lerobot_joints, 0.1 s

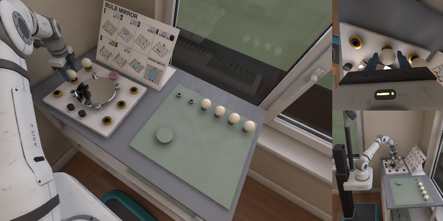R joints -54 58 67 0 54 115, 464 553 72, 1 0 -100, 88 48 1, 55. Torso joints 480. Base. Camera 205 -106 671, 50 26 -82, 56 -82 8
{"j1.pos": -53.9, "j2.pos": 58.2, "j3.pos": 67.2, "j4.pos": -0.2, "j5.pos": 54.3, "j6.pos": 115.1, "grip.pos": 50, "t1.pos": 480.0, "forward.pos": 0.0, "left.pos": 0.0, "turn_left.pos": 0.0}

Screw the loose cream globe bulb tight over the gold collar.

{"j1.pos": -53.9, "j2.pos": 58.2, "j3.pos": 67.2, "j4.pos": -0.2, "j5.pos": 54.3, "j6.pos": 115.3, "grip.pos": 52, "t1.pos": 480.0, "forward.pos": 0.0, "left.pos": 0.0, "turn_left.pos": 0.0}
